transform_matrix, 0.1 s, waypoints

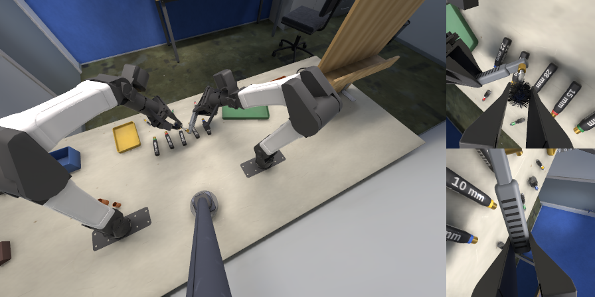R 366 -118 100, 64 55 -54, 22 54 81, 21. L 304 -21 135, 4 -51 -86, -21 84 -50, 27. Camera -102 -28 626, 42 -20 -88, -43 -90 0
right matrix: -0.741 0.219 0.635 0.366 0.635 0.538 0.555 -0.118 -0.220 0.814 -0.537 0.100; gripper: 0.021
left matrix: -0.977 -0.208 0.044 0.304 -0.201 0.839 -0.506 -0.021 0.068 -0.504 -0.861 0.135; gripper: 0.027

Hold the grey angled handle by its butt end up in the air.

right matrix: -0.736 0.216 0.642 0.366 0.639 0.534 0.553 -0.119 -0.223 0.817 -0.531 0.099; gripper: 0.016
left matrix: -0.931 0.363 0.030 0.304 0.266 0.735 -0.623 -0.018 -0.248 -0.573 -0.781 0.133; gripper: 0.023
